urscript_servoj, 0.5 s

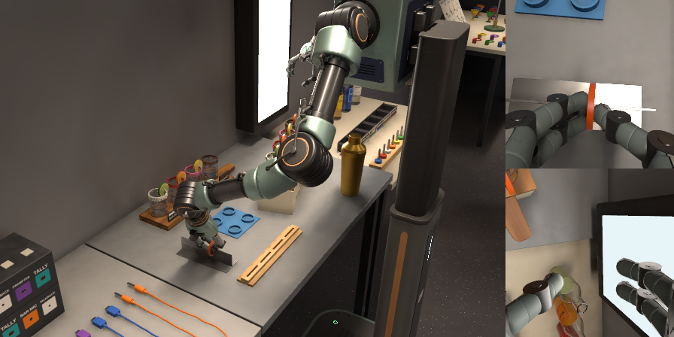R joints -6 34 132 27 -92 22, 452 -311 294, 47 0 -88, 88 -1 47, 47, tips 0 -33 146, 12 32 147, -12 32 147. L joints -17 46 78 79 -67 -19, 324 435 60, 8 -44 -89, -100 -6 -7, 2, tips 0 11 145, 12 -8 146, -12 -9 146. Torso joints 943. Base. Camera -413 1410 970, 46 -75 -48, -85 -53 0
servoj([-0.1101, 0.5909, 2.3006, 0.4794, -1.6078, 0.3886]) # right
rq_move(159) # right
set_thumb([0.000, -0.033, 0.146]) # right
set_index([0.012, 0.032, 0.147]) # right
set_middle([-0.012, 0.032, 0.147]) # right
servoj([-0.2987, 0.8082, 1.3616, 1.3768, -1.1696, -0.3333]) # left
rq_move(251) # left
set_thumb([0.000, 0.011, 0.145]) # left
set_index([0.012, -0.008, 0.146]) # left
set_middle([-0.012, -0.009, 0.146]) # left
set_torso([0.943])
set_base([0.000, 0.000, 0.0000])

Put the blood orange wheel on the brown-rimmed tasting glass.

servoj([-0.1110, 0.5918, 2.3014, 0.4797, -1.6073, 0.3895]) # right
servoj([-0.3679, 0.9111, 1.4885, 1.4482, -1.1448, -0.2394]) # left
rq_move(255) # left
set_thumb([0.000, 0.005, 0.143]) # left
set_index([0.012, -0.004, 0.144]) # left
set_middle([-0.012, -0.004, 0.144]) # left
set_base([0.000, 0.000, -0.0001])
